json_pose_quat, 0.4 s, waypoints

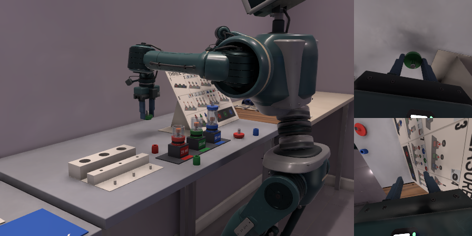R 420 -320 217, 0 0 -100, 100 1 0, 54. L 541 68 90, 0 0 -100, 0 -100 0, 43. Base. Camera -427 1144 406, 59 -78 -22, -80 -60 0
{"right": {"position": [0.420, -0.320, 0.217], "rotation": [0.001, -0.705, -0.709, 0.003], "gripper": 0.054}, "left": {"position": [0.541, 0.068, 0.090], "rotation": [0.000, 1.000, -0.001, 0.002], "gripper": 0.043}, "base": [0.000, 0.000, 0.000]}

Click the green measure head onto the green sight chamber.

{"right": {"gripper": 0.055}, "left": {"position": [0.540, 0.069, 0.092], "rotation": [-0.001, 1.000, -0.004, -0.003], "gripper": 0.033}}
